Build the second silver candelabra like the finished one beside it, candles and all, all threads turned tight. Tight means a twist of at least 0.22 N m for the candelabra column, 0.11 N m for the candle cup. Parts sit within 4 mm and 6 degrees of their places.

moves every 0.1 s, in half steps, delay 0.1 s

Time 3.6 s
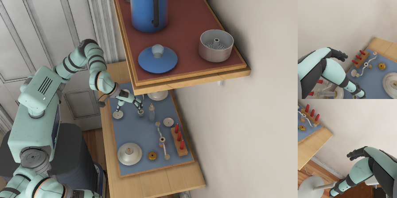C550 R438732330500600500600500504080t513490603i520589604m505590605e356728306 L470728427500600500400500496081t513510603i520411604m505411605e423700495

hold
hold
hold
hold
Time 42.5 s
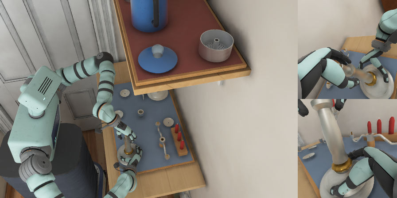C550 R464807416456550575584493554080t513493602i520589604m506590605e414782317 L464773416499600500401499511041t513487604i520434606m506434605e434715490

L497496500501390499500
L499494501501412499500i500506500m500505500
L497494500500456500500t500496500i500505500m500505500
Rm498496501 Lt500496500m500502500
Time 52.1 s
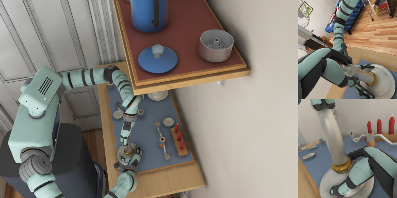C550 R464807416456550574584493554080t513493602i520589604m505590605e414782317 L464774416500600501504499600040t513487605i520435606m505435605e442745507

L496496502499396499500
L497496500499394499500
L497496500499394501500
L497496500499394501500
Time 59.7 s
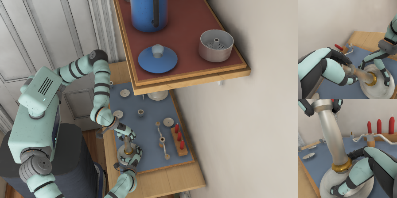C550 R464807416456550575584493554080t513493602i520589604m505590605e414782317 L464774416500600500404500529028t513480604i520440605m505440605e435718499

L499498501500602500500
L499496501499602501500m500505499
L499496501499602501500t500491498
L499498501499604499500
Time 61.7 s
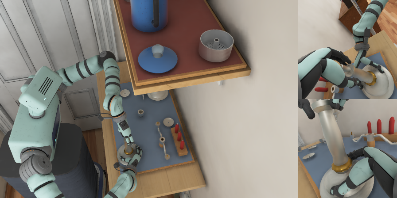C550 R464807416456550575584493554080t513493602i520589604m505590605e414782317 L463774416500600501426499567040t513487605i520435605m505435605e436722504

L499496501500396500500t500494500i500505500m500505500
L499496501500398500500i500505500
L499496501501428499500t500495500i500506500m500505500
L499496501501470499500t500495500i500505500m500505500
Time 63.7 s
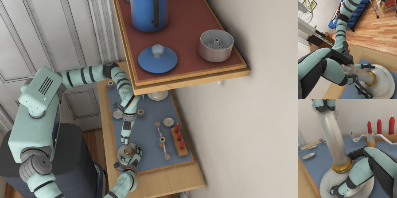C550 R464807416456550574584493554080t513493602i520589604m505590605e414782317 L464774417500600500535500594026t514480605i520441605m505441605e443747498

L499498499500558500500t500501500i500499500m500498500
Rm499497501 L497498500501512499500t500502500i500498500m500497500
L496496502501462499500t500502500i500497500m500497500
L496496502500426500500t499506500i500494500m500494500
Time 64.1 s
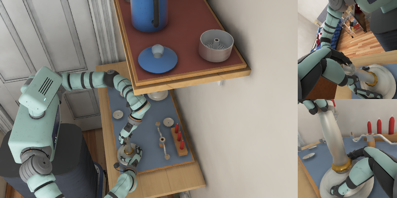C550 R464807416456550575584493554080t513493602i520589604m505590605e414782317 L464774416500600500560500580031t514483605i520440606m505439605e444747495

Rm499496501 L496498504500410500500m500496500
L497498503500406500500
L497496500500406500500t499501500
L497496500500406500500
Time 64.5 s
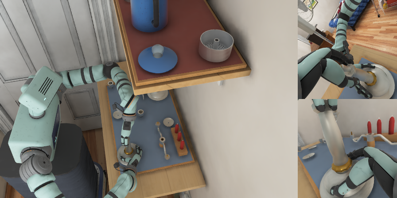C550 R464807416456550575584493554080t513493602i520589604m505590605e414782317 L464774416500600501496499600041t513488605i520434606m505434605e441740508

L496496502499404499500
L497496503499404499500
L499496501499406501500
Rm499496500 L499498499499404501500t500496500i500503500m501503500
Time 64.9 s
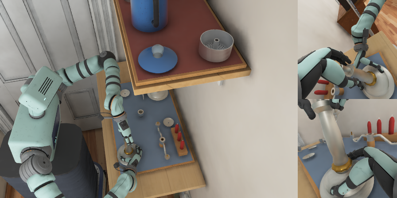C550 R464807416456550575584493554080t513493602i520589604m505590605e414782317 L463774416500600501430500572041t512487605i520434606m505434605e437723505

L497498500500404500500t500494500i500506500m501505500
L497496500501410499500t500494500m500505500
L499496501501446499500t500494500i500506500m500505500
L499496501500490500500t500498500i500501500m500501500
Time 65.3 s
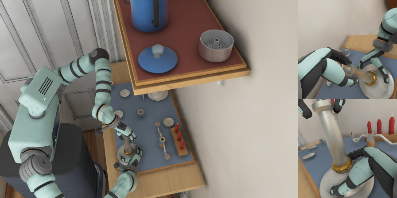C550 R464807416456550575584493554080t513493602i520589604m505590605e414782317 L464774416500600500401500513031t513482605i520439606m505438606e431710491

L499496504500538500500t500495499i499502499m500502499
L497498503500574500500t501492498i499504499m500504499
L497498503500590500500t501490497i499505499m500505498
Rm498497501 L497498503499594501500
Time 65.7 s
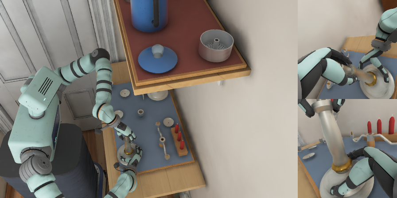C550 R464807416456550574584493554080t513493602i520589604m506589605e414782317 L463774416500600501412500547027t513479605i520440605m505439605e436720503

L499498501499594501500t500490498i500507499m500507499
L499498501500596500500t499491498m500506499
L500498503499596499500t499490498
L501498501499594501500i499505499
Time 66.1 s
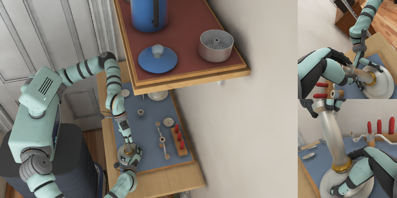C550 R464807416456550575584493554080t513493602i520589604m505590605e414782317 L463774416500600501465499594025t514479604i520442605m505440605e440737509

L501498501500596500500
L500498500500596500500t499492498i499503499m500504499
L500498500500596500500t499497500i500501500m500501500
L499496499500590500500t499500500i500499500m500499500
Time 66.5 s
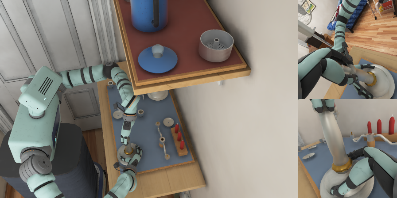C550 R464807416456550574584493554080t513493602i520589604m505590605e414782317 L464774416500600500536500593026t514480605i520442605m505441605e443746498

Rm499496501 L499496499500556500500t499501500i500499500m500498500
L497498500501520499500t499501500i500498500m500497500
Lt499501500i500497500m500497500
Lt499505500i500494500m500494500
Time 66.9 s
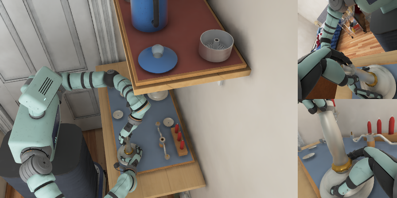C550 R464807416456550575584493554080t513493602i520589604m505590605e414782317 L464774416500600499566501576031t515483605i520440605m505438606e444747491

Lt498506499m500496500
hold
Lt499502500
hold
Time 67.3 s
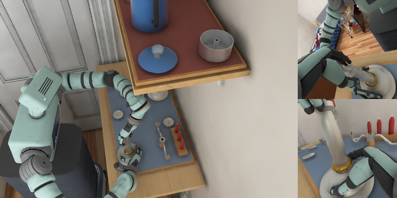C550 R464807416456550575584493554080t513493602i520589604m505590605e414782317 L464774416500600500566500576041t513488604i520435605m505434606e444747491

Lt500499500
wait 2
L499498504500454500500
L499500504500406500500
Rt497501500m499496501 L500500506499392499500
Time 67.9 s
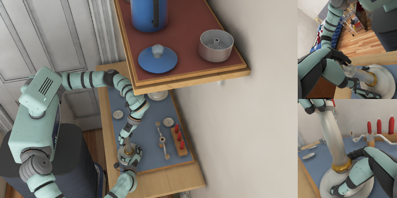C550 R464807416456550575584493554080t513493602i520589604m505590605e414782317 L464774416500600501545499589040t513487604i520434605m505434606e443746500

L499498504499392499500
L496496502499392499500
L496496502497392500500
L497496500497392500500
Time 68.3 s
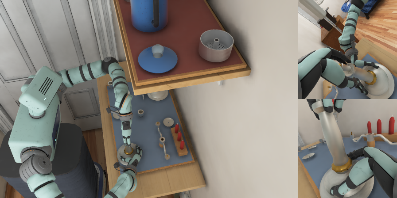C550 R464807416456550575584493554080t513493602i520589604m505590605e414782317 L464775417500600501465499594040t513487604i520434605m505434606e439732510

L497496500500392500500
L497496500500390500500
L499496499500390500500
L499496499500390500500
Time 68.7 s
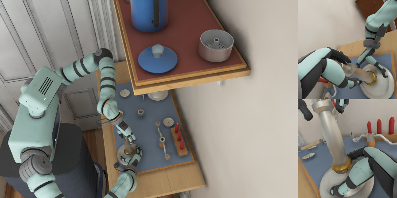C550 R464807416456550575584493554080t513493602i520589604m506590605e414782317 L464775416499600500407499537040t513487604i520434605m505434606e433713496

L499496501501390499500t500497500i500503500m500503500
L499496501501390499500t500492500i500509500m500509500
L497496500501398499500t500496500i500504500m500504500
L497496500501438499500t500490498i499505499m500505498
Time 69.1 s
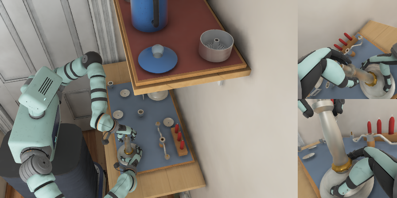C550 R464807416456550575584493554080t513493602i520589604m506590605e414782317 L464775416500600499410500457031t513483604i520440606m505439606e423703471

Lt502480495i499509498m500509497
Lt503469488i498515495m499515494
L497498503501504501500t503469488i498515496m499515495
Rm498496500 Lt503468487i498515495m499515494
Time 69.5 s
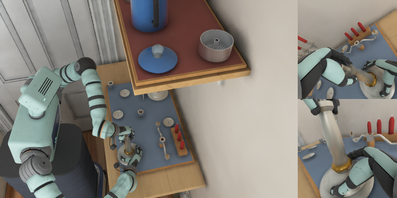C550 R464807416456550575584493554080t513493602i520589604m506590605e414782317 L464774416501600500419500442025t513479604i520443605m505442604e422703469

L497498503500510500500
L496498504500542500500
L497498506499576501500
L497498506499592501500
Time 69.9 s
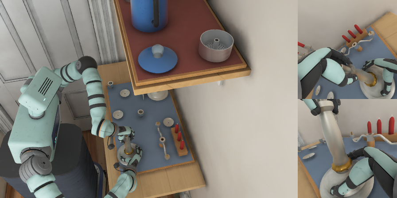C550 R464807416456550575584493554080t513493602i520589604m505590605e415782317 L464775416500600500408501461024t514479604i520443605m504442605e426704478

L499498504500596500500
L497498503500596500500t498470487
L497498503500590500500
L500498503500556500500
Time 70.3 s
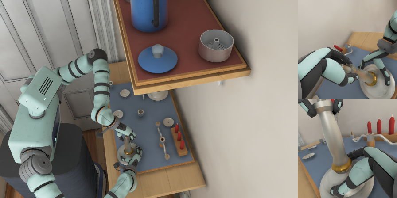C550 R464807416456550575584493554080t513493602i520589604m505589605e414782317 L464775416500600500405500530023t517478604i520442605m504443604e434716498

Rm499497501 L500496503499520499500
Lt495471488m501513495
L499498501499502501500
hold
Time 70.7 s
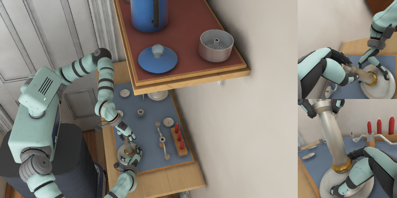C550 R464807416456550575584493554080t513493602i520589604m505590605e414782317 L464775416501600500411501545023t518478604i520442605m504443604e435718501

Rm499496501 L499496501500502500500t494471488
hold
Lt493471488m500512495
hold
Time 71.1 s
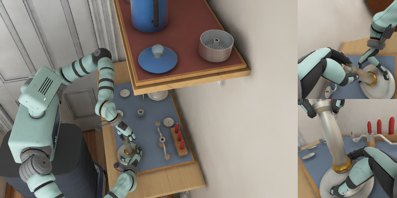C550 R464807416456550575584493554080t513493602i520589604m505590605e414782317 L464775416500600500411500545023t517478604i520442605m505443605e435718501

hold
Lt493471488i498514496
hold
Lt496484495i499508498m500507498
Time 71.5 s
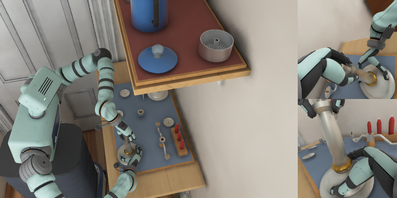C550 R464807416456550575584493554080t513493602i520589604m505590605e414782317 L464774416500600500411500545024t516479604i520442605m505443605e435718501

L499498504500500500500t500498500i500501500m500501500
Lt500501500i500499500m500499500
L499498501500498500500t500501500i500499500m500499500
Rm499496501 Lt499501500i500498500m500498500
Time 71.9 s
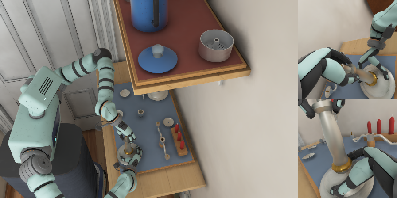C550 R464807416456550575584493554080t513493602i520589604m505590605e414782317 L464775416500600500410500544028t518481604i520440605m505441605e435717501

L496498502500498500500t499502500i500498500m500497500
L496496502500480500500t498508500i500493500m500493500
L497496500500444500500t497507500
L497498497500416500500t497504500i500496500m501497500
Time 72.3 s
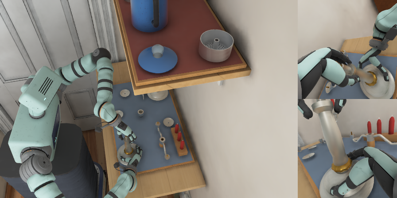C550 R465807416456550575584493554080t513492602i520589604m506589605e414782317 L464775417500600500403500525039t516487604i520435605m505435605e433713495

L497498497500408500500t497501500i500499500
L499496501501406499500t498493500i500506500m501505500
L499496504501404499500t499488500i500511500m500511500
L497496503501424499500t500496500i500501500m500501500
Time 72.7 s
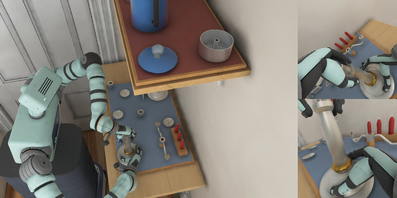C550 R464807416456550575584493554080t513493602i520589604m506590605e414782317 L464775416500600500411500455031t513482604i520439605m506439605e424703473

Rm498496501 L497496500501464499500t501487497i499506499m499506498
Lt502477492i498510497m499511495
L497496503500502500500t502476492i499512497m499513496
L497496503500504500500t502479493
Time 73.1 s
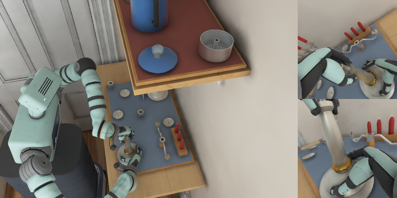C550 R464807416456550575584493554080t513493602i520589604m505590605e414782317 L464775416500600500419500442025t513478604i520441605m505441605e422703468

Lt502479493i499511497
L497496503500516500500t501478492
L497496503500544500500t501477492i498512497m500512496
L499496504500564500500
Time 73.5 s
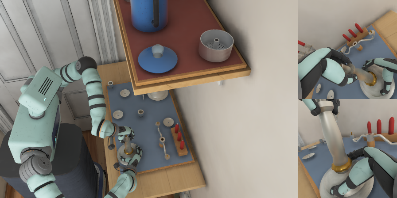C550 R464807416456550575584493554080t513493602i520589604m505590606e414782317 L464775416500600501410500456024t515478604i520441605m504441605e424703473

L499496504499570501500t499474490i498514496m501513495
L499498501499570501500t497471488i498515496m501514495
Rm499496500 L499496501499570499500m501514494
L497496503499558499500t493472488
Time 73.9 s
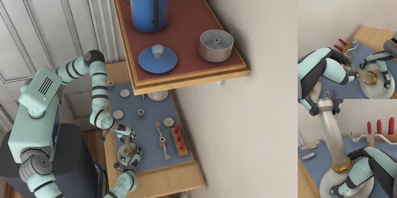C550 R464807416456550575584493554080t513492602i520589604m505589605e414782317 L464775416500600501400500508022t521476604i519441605m504443605e431709490

L499496501500530500500t491472487i499516495
Lt488472488m501513495
Rm499497501
Lt488473488i499513496
